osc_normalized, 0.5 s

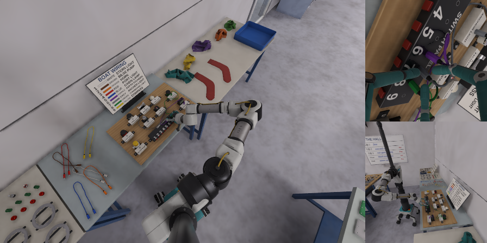R 566 -302 55, 68 19 -71, 69 17 71, 25, tips 0 -18 199, 19 7 199, -17 7 199. Base. Camera 31 -49 1105, 38 -27 -89, -59 -81 0

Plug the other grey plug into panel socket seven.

[-0.103, -0.027, 0.105, 0.000, 0.000, 0.000, 0.72, 0.000, 0.000, 0.000, -0.017, 0.009, -0.005, 0.007, -0.005, 0.002, 0.000, 0.000, 0.000]
